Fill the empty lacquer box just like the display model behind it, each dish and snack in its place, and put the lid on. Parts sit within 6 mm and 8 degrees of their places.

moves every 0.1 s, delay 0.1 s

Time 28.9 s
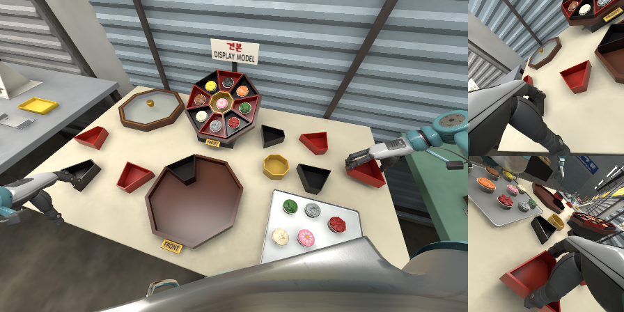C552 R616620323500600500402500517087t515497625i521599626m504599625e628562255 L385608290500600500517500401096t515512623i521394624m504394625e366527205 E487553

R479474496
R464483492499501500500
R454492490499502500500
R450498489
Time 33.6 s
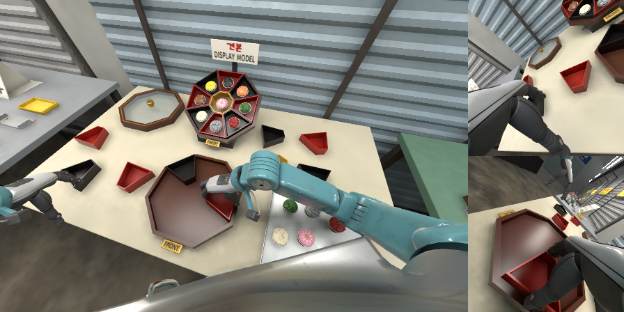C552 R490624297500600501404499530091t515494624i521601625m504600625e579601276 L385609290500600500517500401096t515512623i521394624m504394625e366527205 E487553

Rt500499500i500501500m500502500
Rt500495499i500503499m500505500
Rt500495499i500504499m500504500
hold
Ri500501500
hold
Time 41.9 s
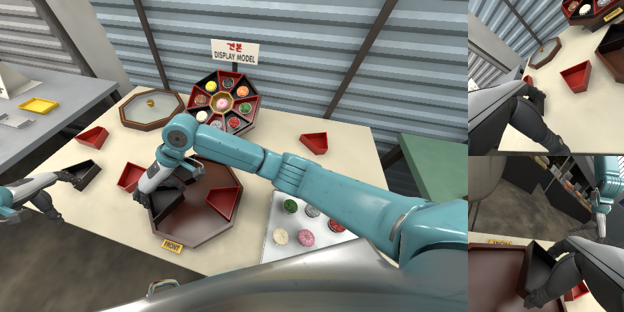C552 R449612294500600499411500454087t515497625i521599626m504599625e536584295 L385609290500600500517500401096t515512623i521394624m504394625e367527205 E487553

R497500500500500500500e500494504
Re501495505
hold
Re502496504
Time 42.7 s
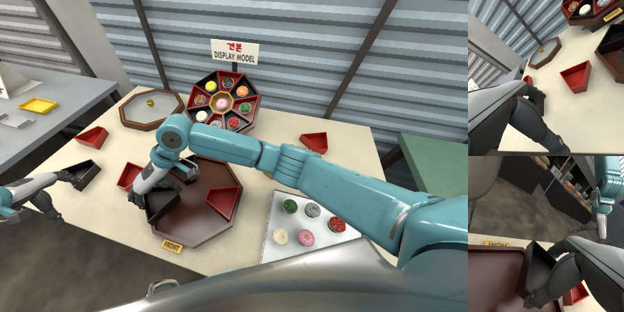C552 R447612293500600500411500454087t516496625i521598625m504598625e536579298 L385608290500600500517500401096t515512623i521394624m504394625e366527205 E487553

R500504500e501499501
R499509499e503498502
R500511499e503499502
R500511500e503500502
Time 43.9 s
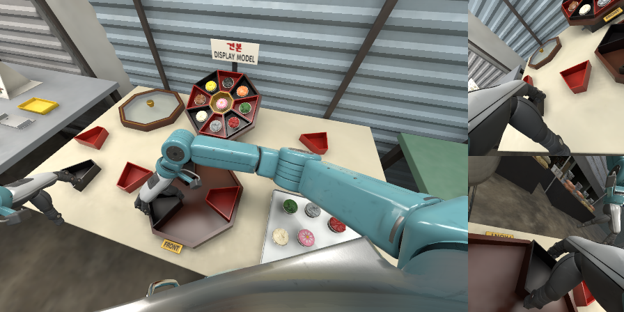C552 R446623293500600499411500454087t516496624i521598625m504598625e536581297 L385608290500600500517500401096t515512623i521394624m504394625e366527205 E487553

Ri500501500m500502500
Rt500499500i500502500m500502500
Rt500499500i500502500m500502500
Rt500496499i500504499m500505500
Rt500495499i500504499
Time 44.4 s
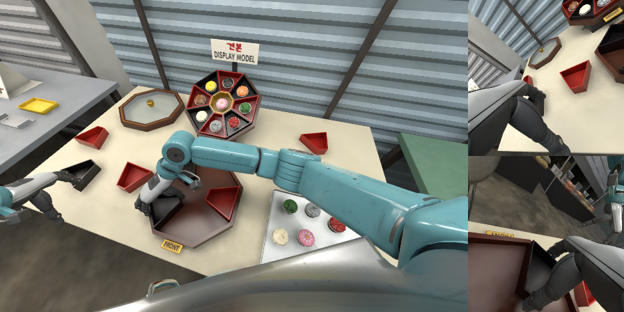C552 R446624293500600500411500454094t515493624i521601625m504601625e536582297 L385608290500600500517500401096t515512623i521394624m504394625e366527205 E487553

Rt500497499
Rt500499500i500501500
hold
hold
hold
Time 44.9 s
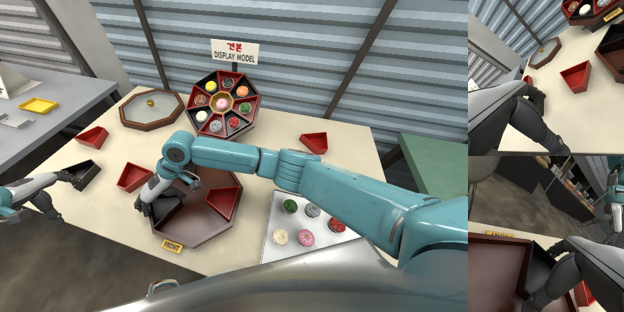C552 R446624293500600499411500454096t515488623i521605624m504605625e536582297 L385608290500600500517500401096t515512623i521394624m504394625e366527205 E487553

hold
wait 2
R499489500 L492501505
R500478501 L484502511
R504473502501501500500 L476503516e498512507
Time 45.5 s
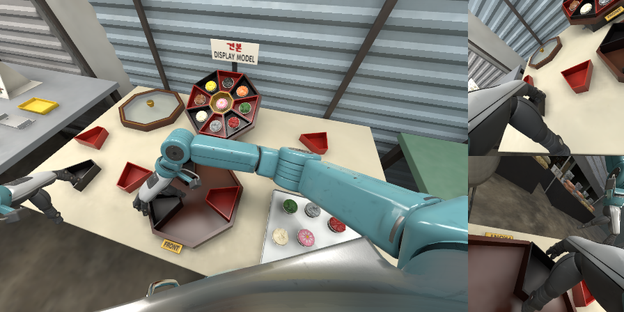C552 R446620293500600500411500454096t515489623i521605624m504605625e536581297 L383609291500600500517500401096t515512623i521394624m504394625e366527205 E487553

R510474503500503500500 L471503519e499498516
R520480506500508500500 L467503521
R534491511500514500500 L464503525
R544499514500517500500 L462504527500500500500e507477543
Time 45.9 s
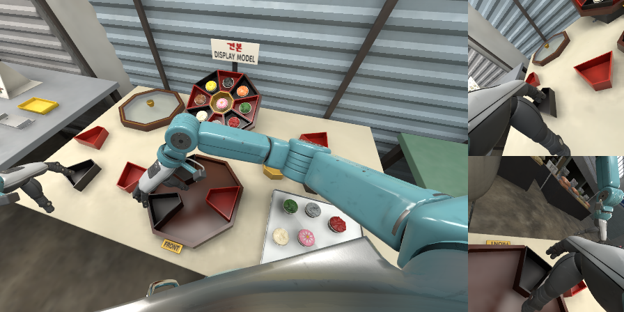C552 R453611295500600500408500462096t515489623i521605624m504605625e541578301 L370610300500600500517499401096t515512623i521394624m504394625e366526212 E487553

R547501515499518500500 L461503528e505495537
R547501514499518500500 L460503529
R546501514499518500500 L459504527
R546501514500518499500 L463504523
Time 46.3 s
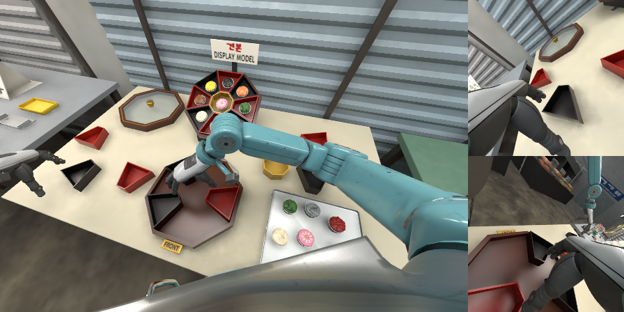C552 R473611301499600500401499488096t515489623i521605624m504605625e563582300 L353612312500600499517499401096t515512623i521394624m504394625e368524228 E487553

R547501515500519499500 L470503518e504516524
R547501515500519499500 L480502512e506505520
R547501515500518500500 L491500506501500501500e503501510
R547501514500518500500 L498500501e501498503
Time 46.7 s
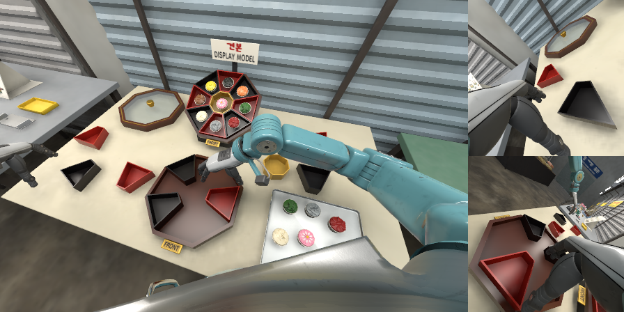C552 R493611307499600500401499516096t515489623i521605624m504605625e583582295 L342613319500600499517499401096t515512623i521394624m504394625e370531237 E487553

R547501514499518499500 Le500499499
R546501515499518499500
R546501515500519500500
R547501514500519500500
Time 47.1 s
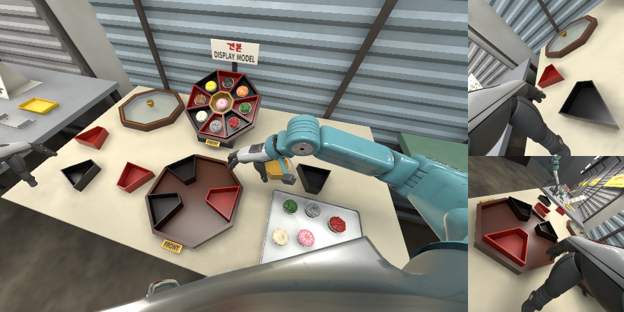C552 R513612314499600500410500543096t515489623i521605624m504605625e602577286 L342613319500600500517500401096t515512623i521394624m504394625e370531238 E487553

R547501514500518499500
R546501515500518499500
R546501515500518500500
R547501515500518500500
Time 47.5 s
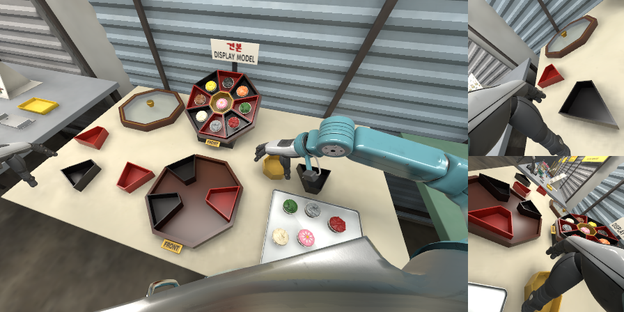C552 R534612320500600500425500566096t515489623i521605624m504605625e617568276 L342613319500600500517500401096t515512623i521394624m504394625e370531238 E487553

R547501514500519500500
R547501515500519499500
R546501515500518499500
R546501514500518500500
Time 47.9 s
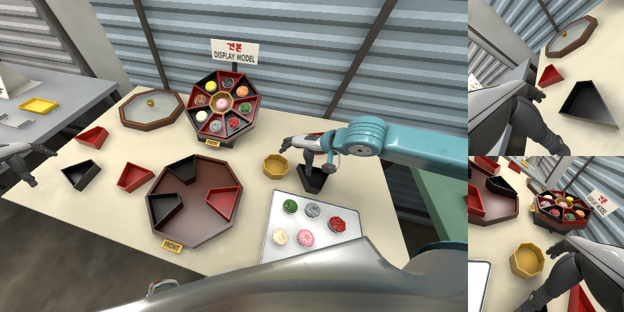C552 R554612326500600500446500584096t515489623i521605624m504605625e627554267 L342613319500600500517500401096t515512623i521394624m504394625e370531238 E487553

R546501514500518500500
R541500513500516500500
R532500510500513500500
R520501506500508499500
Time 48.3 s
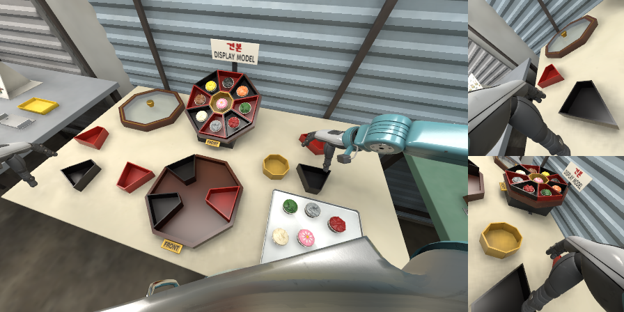C552 R572613332499600500468500595096t515489623i521605624m504605625e630540262 L342613319500600500517500401096t515512623i521394624m504394625e370531238 E487553

R508501502
R502500500500501500500
R500500500
hold
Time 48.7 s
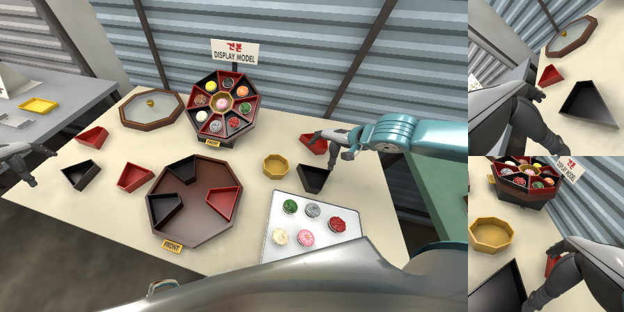C552 R576613333499600500473500596096t515489623i521605624m504605625e631538261 L342613319500600500517500401096t515512623i521394624m504394625e370531238 E487553

B499503497
B497511488
B495523475
B493535462
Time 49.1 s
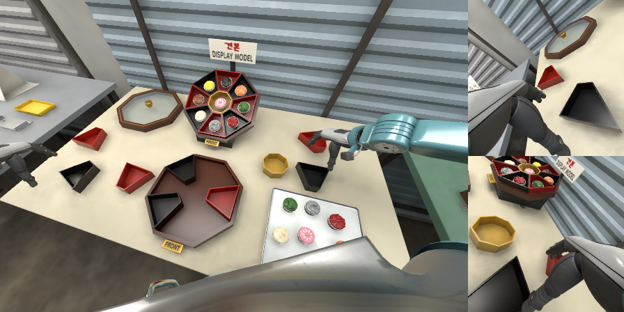C552 R576613332499600500473500596096t515489623i521605624m504605625e631538263 L342613319500600500517500401096t515512623i521394624m504394625e370531237 E487553

B491545452
B490552444
B489557437
B489561433
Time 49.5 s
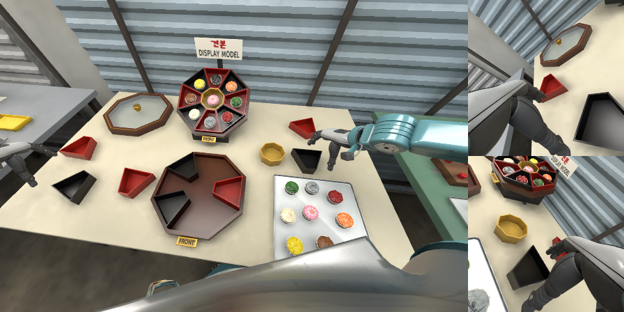C552 R576613333499600500473500596096t515489623i521605624m504605625e632538266 L342613319500600500517500401096t515512623i521394624m504394625e372531236 E487553

B489562433
B489560435
B490555440
B491548447
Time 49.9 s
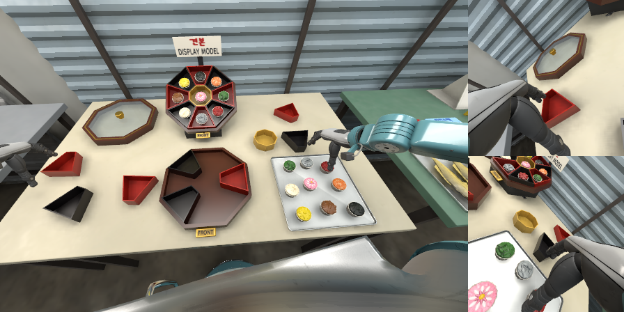C552 R576613333499600500473500596096t515489623i521605624m504605625e633538266 L342613319500600500517500401096t515512623i521394624m504394625e372531236 E487553

B492540456
B494530466
B496519479
B498507492
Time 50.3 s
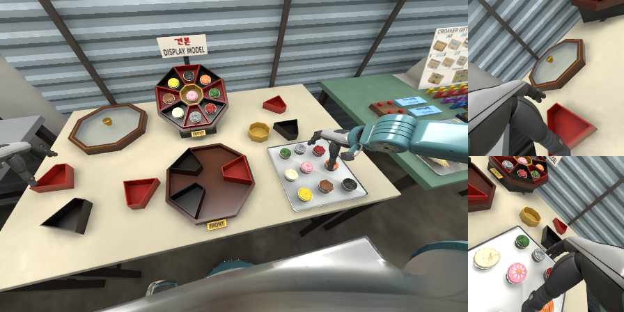C552 R576613333499600500473500596096t515489623i521605624m504605625e632538263 L342613320500600500517500401096t515512623i521394624m504394625e371531238 E487553

hold
hold
hold
hold
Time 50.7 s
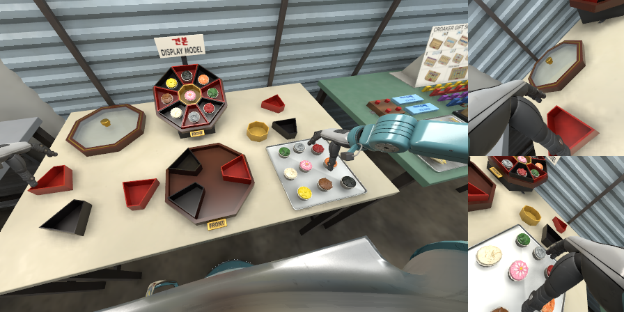C552 R576613333499600500473500596096t515489623i521605624m504605625e630538261 L342613319500600500517500401096t515512623i521394624m504394625e369531238 E487553

hold
hold
E502501
E518505
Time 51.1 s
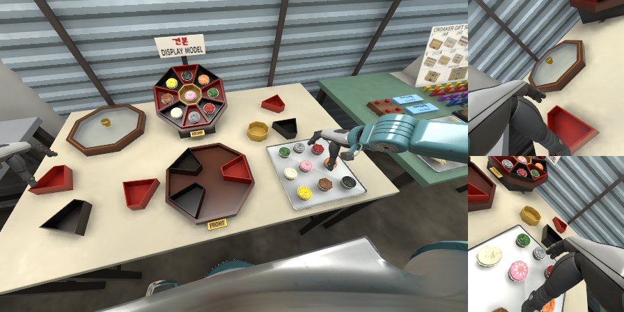C552 R576613333499600500473500596096t515489623i521605624m504605625e631538261 L342613319500600500517500401096t515512623i521394624m504394625e370531238 E487553

E544511
E566516
E570517
E552513
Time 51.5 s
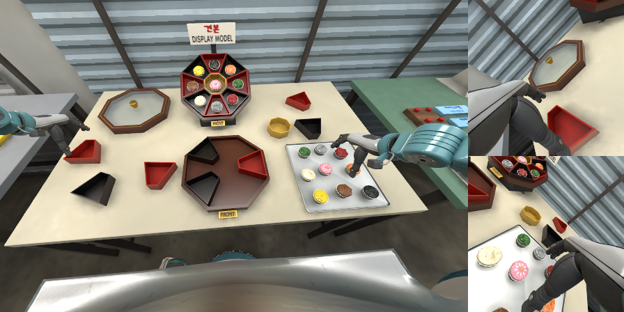C555 R595612317499600500492500600096t515489623i521605624m504605625e635537236 L363612348500600500498500400096t515512623i521394624m504394625e374530263 E498555

hold
hold
hold
hold
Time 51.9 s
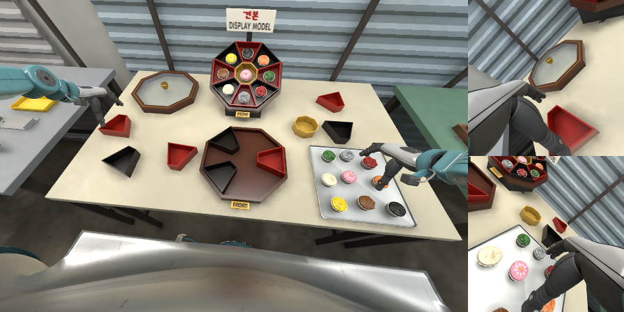C557 R606611303499600500506500600096t515489623i521605624m504605625e635536218 L381611367500600500484500401096t515512623i521394624m504394625e381529280 E506557

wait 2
L500489500
L500476500
L500463500
L500456500
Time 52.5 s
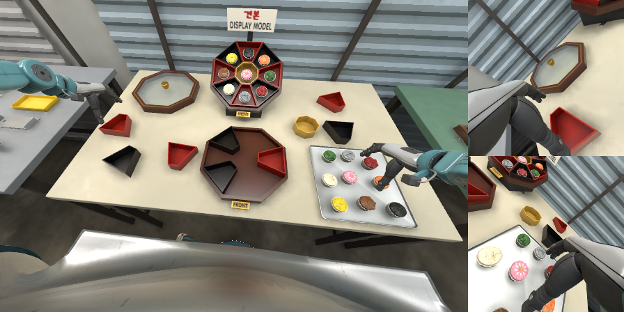C557 R606611303499600500506500600096t515489623i521605624m504605625e635536218 L381606367500600500484500401096t515512623i521394624m504394625e380526279 E506557

L500460500
L500471499
L500485500
L500495500
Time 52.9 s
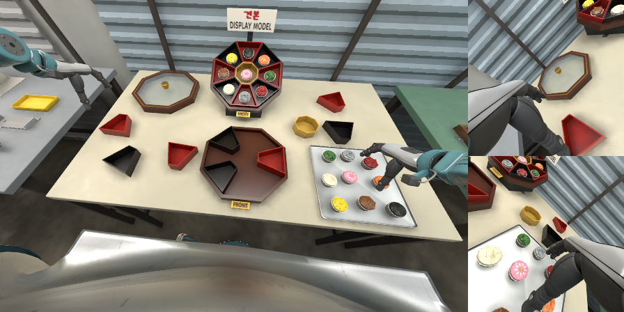C557 R606611303499600500506500600096t515489623i521605624m504605625e635536218 L381590367500600500484500401096t515512623i521394624m504394625e379519275 E506557

hold
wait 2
L499500499
L498499498
L496498495499499501500
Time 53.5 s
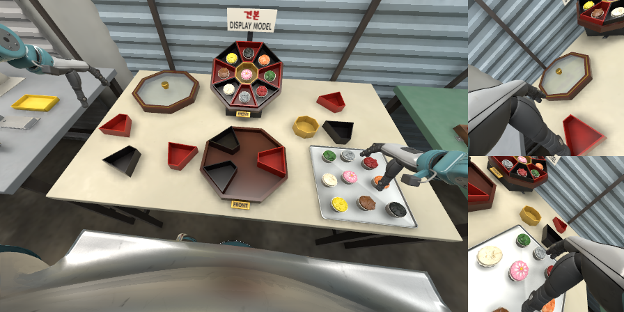C557 R606611303499600500506500600096t515489623i521605624m504605625e635536218 L381589366500600500484500401096t515512623i521394624m504394625e379519275 E506557

L495497491498498501500
L493497488498498500500
L491497485498498500500
L491497482497497501500
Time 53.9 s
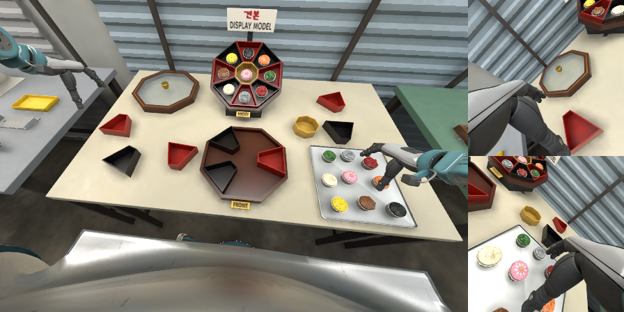C557 R606611303499600500506500600096t515489623i521605624m504605625e635536218 L378588363499600498486498401096t515512623i521394624m504394625e377517272 E506557

L491498480496497501500e494494485
L491499478496497501500e494494484
L492501475496496500500
L494502474495496499500
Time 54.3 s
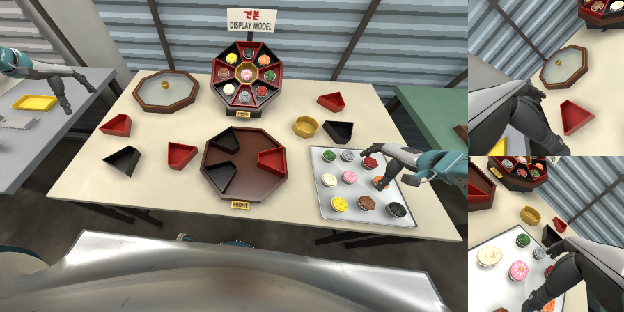C557 R606611303499600500506500600096t515489623i521605624m504605625e635536218 L374587354498600493490493401096t515512623i521394624m504394625e374515265 E506557

L497504474495496499500
L500507474495496499500
L505509474495496499500e491509480
L509510476496497499500e491513481
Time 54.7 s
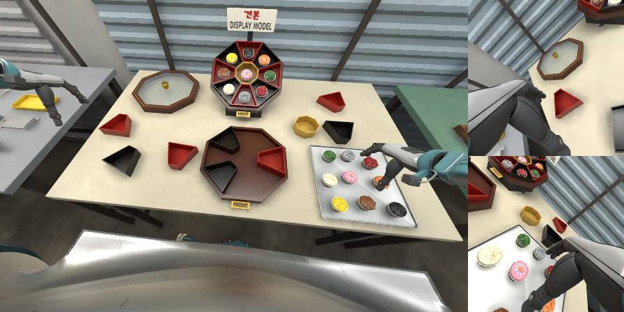C557 R606611303499600500506500600096t515489623i521605624m504605625e635536218 L373588343500599487496487401096t515512623i521394624m504394625e370516257 E506557

L514511478497498498500e492515483
L519512481497499498500e494515486
L523511485497500498500e495517490
L527510488e496518493
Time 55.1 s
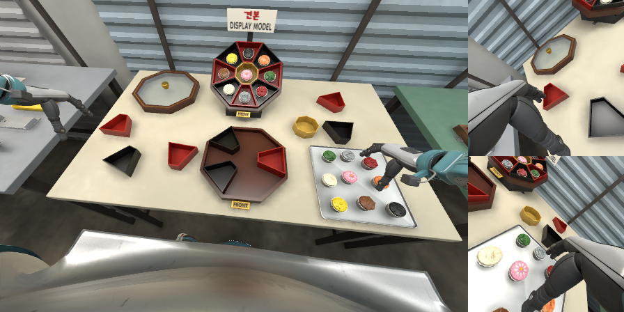C557 R606611303499600500506500600096t515489623i521605624m504605625e635536218 L379593333503598482499482402096t515512623i521394624m504394625e367522249 E506557

L530507491500501499500e497519496
L532506494501502499500e498521499
L534503497501503499500e499518502
L535500499502503499500
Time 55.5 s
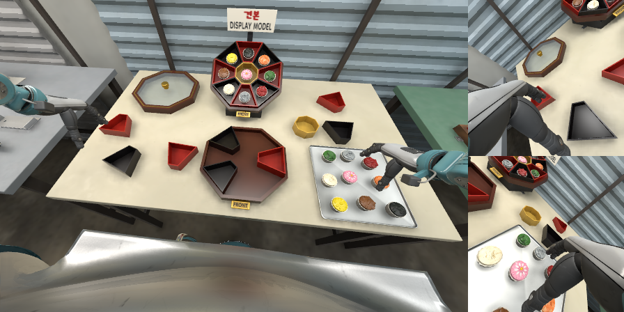C557 R606611303499600500506500600096t515489623i521605624m504605625e635536218 L392597329504598482497482402096t515512623i521394624m504394625e365530247 E506557

L534497501504503500500
L533495501505504501500
L532494502505504501500e502515509
L530492503505504501500e502511511
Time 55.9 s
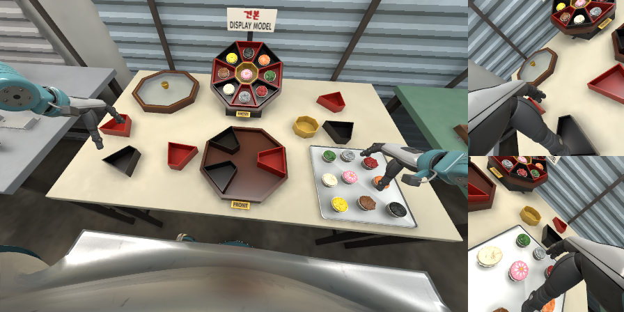C557 R606611303499600500506500600096t515489623i521605624m504605625e635536218 L406596329503599486492487401096t515512623i521394624m504394625e366536249 E506557

L528491503505504501500e502506511
L525491502505503501500e502503510
L521491501505503500500
L517492501504503500500
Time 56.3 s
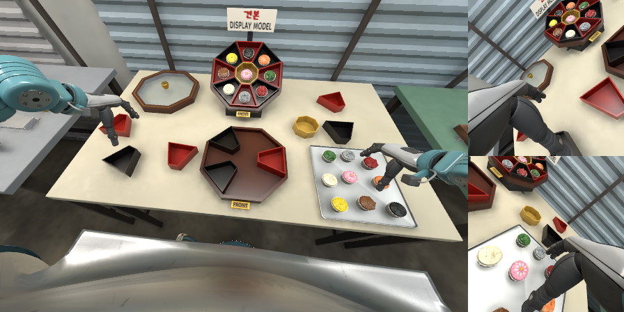C557 R606611303499600500506500600096t515489623i521605624m504605625e635536218 L419592330501600494487494401096t515512623i521394624m504394625e367540254 E506557

L514493501503502500500
L510495501503501501500
L506497500
L503498500501501500500
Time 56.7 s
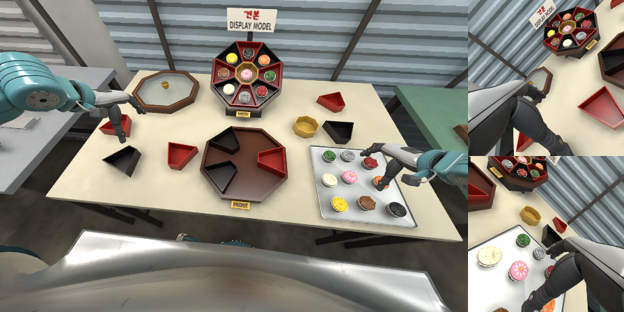C557 R606611303499600500506500600096t515489623i521605624m504605625e635536218 L425589331500600499485499401096t515512623i521394624m504394625e368541256 E506557

hold
hold
hold
L493504506
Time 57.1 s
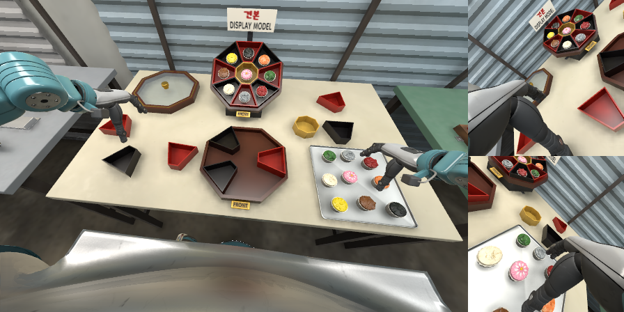C557 R606611303499600500506500600096t515489623i521605624m504605625e635536218 L425589331500600500484500401096t515512623i521394624m504394625e368541256 E506557

L484509512
L475515518
L469518523
L465520527
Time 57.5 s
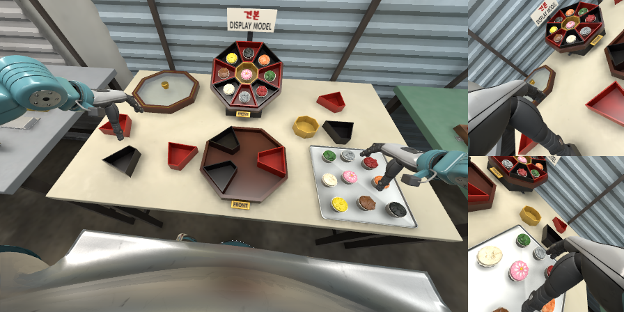C557 R606611303499600500506500600096t515489623i521605624m504605625e635536218 L417593337500600500484500401096t515512623i521394624m504394625e368542256 E506557

L464521528e502504506
L463521527
L463520528
L464521527
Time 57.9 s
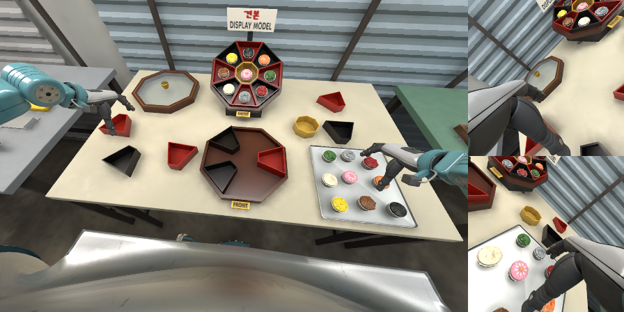C557 R606611303499600500506500600096t515489623i521605624m504605625e635536218 L402602349500600499484500401096t515512623i521394624m504394625e369544258 E506557

L464521527
L465520527
L467519525
L474514520
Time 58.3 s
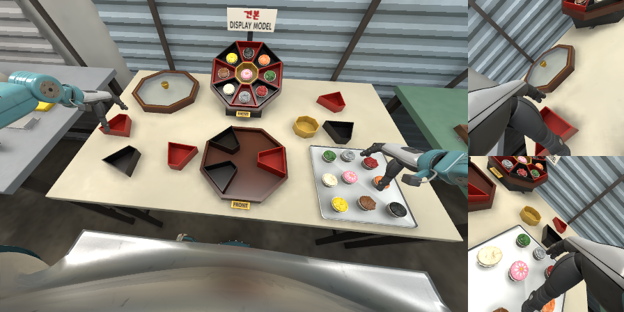C557 R606611303499600500506500600096t515489623i521605624m504605625e635535218 L387611361500600499484499401096t515512623i521394624m504394625e373550266 E506557

L483509513
L491505507
L495502503
L498501502
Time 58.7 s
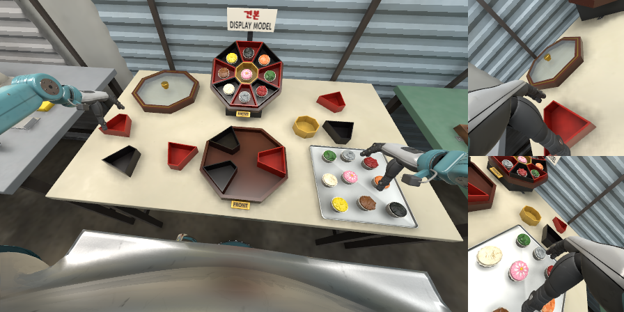C557 R606611303499600500506500600096t515489623i521605624m504605625e635536218 L380615366500600500484500401096t515512623i521394624m504394625e377554272 E506557

hold
hold
hold
hold
L500507500
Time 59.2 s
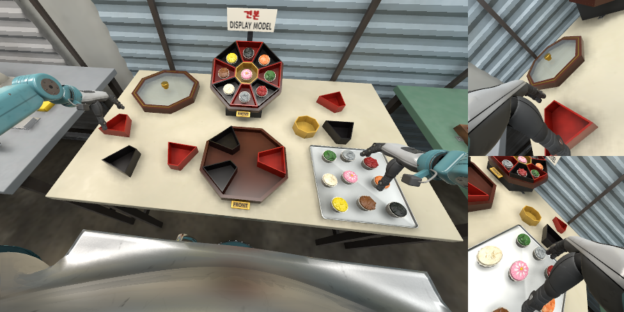C557 R606611303499600500506500600096t515489623i521605624m504605625e635536218 L380615366500600500484500401096t515512623i521394624m504394625e377554272 E506557

L500515501
L501518501
L501517500t500498501i500502501m500503500
L500513500t500492501i500508501m500508500
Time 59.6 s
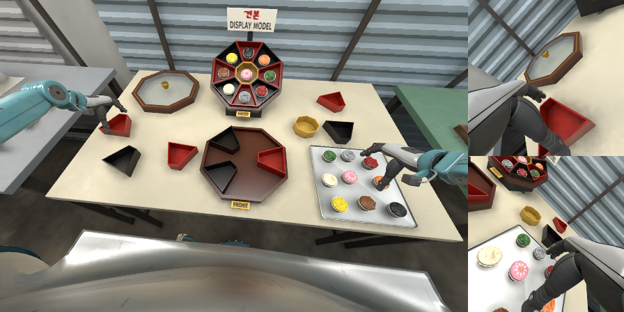C557 R606611303499600500506500600096t515489623i521605624m504605625e635536218 L380621366500600500484500401096t515512623i521394624m504394625e379556273 E506557

L499508500t500489501i500511501m500512500
L500503500t500487500i500513500m500512500
Lt500494502i500502501m500500501
L500501500t500482503i500509503m500503501
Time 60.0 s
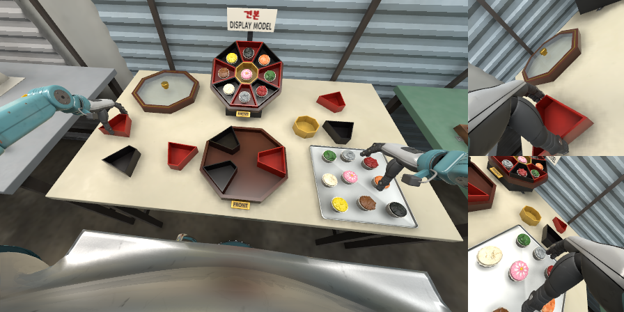C557 R606611303499600500506500600096t515489623i521605624m504605625e635536218 L380624366500600500484500401088t516505624i521402625m504402625e379558274 E506557

Lt500470502i499518503m500508500
Lt501466501i499522502m500511500
hold
L500500500
L500490500
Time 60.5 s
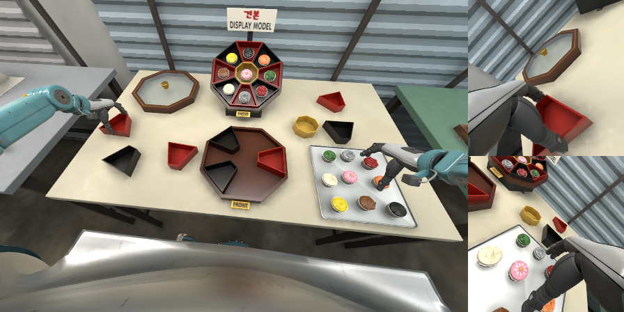C557 R606611303499600500506500600096t515489623i521605624m504605625e635536218 L380624366500600500484500401087t515504625i521402626m504401626e379558274 E506557

L501478500
L502468499500501500500
L506466497500503499500
L520473493500509499500e492485492
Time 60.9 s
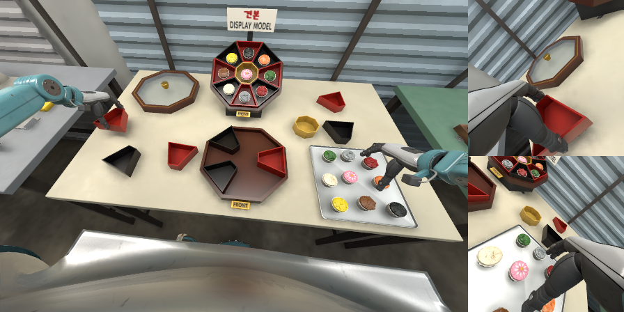C557 R606611303499600500506500600096t515489623i521605624m504605625e635536218 L380614366500600500483500402087t515504625i521402626m504401626e377555272 E506557

L535485487500514500500
L543494483500517500500
L546499482500519500500
L546501482499520500500
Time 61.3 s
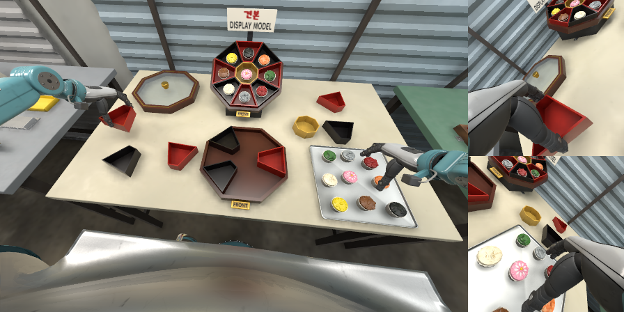C557 R606611303499600500506500600096t515489623i521605624m504605625e635536218 L393608361500600500466500406087t515504625i521402626m504401626e374550269 E506557

L546501482499519499500
L547501482500519499500
L547501482500519499500
L546501482499519500500
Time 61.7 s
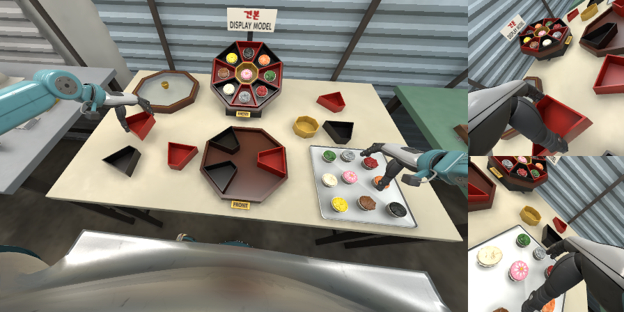C557 R606611303499600500506500600096t515489623i521605624m504605625e635536218 L415608352500600500437500422087t515504625i521402626m504401626e374551268 E506557

L546501483499520500500
L546501483500520499500
L547501482500519499500e509505512
L546501482500519500500
